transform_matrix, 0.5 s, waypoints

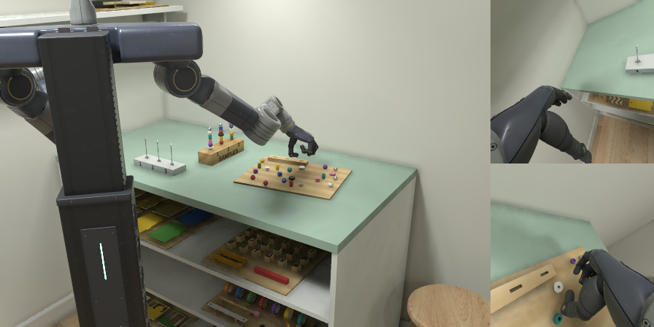R 437 -664 56, 0 -3 -100, -9 -100 3, 19, tips 17 23 106, 17 71 108, 6 43 74, -10 40 66, -22 39 60. L 495 182 218, 0 0 -100, -100 0 0, 96, tips 15 12 123, 21 -106 124, 4 -106 125, -13 -107 122, -28 -104 102. Base. Camera -1185 -183 683, 92 -15 -36, -17 -99 -2
right matrix: 0.996 -0.091 -0.004 0.437 -0.091 -0.995 -0.033 -0.664 -0.001 0.033 -0.999 0.056; gripper: 0.019; thumb: 0.017 0.023 0.106; index: 0.017 0.071 0.108; middle: 0.006 0.043 0.074; ring: -0.010 0.040 0.066; little: -0.022 0.039 0.060
left matrix: 0.000 -1.000 -0.002 0.495 -1.000 0.000 0.002 0.182 -0.002 0.002 -1.000 0.218; gripper: 0.096; thumb: 0.015 0.012 0.123; index: 0.021 -0.106 0.124; middle: 0.004 -0.106 0.125; ring: -0.013 -0.107 0.122; little: -0.028 -0.104 0.102
base: 0.000 0.000 0.000

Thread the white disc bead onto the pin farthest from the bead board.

right matrix: 0.996 -0.094 -0.004 0.440 -0.094 -0.995 -0.032 -0.664 -0.001 0.033 -0.999 0.005; little: -0.021 0.039 0.059
left matrix: -0.001 -1.000 -0.001 0.495 -1.000 0.001 0.001 0.182 -0.001 0.001 -1.000 0.218
